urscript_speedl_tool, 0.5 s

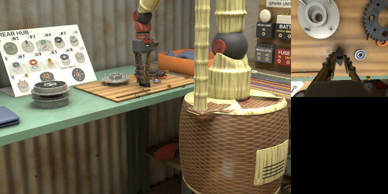R -12 419 1786, 1 100 -1, 74 0 67, 26. Base. Camera 1306, 0 27 96, 100 1 0

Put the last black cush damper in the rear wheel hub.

speedl(in_tool([0.010, -0.043, -0.134, -0.01, 0.01, -0.23]), a=5)
rq_move(211)
set_base([0.000, 0.000, 0.000])
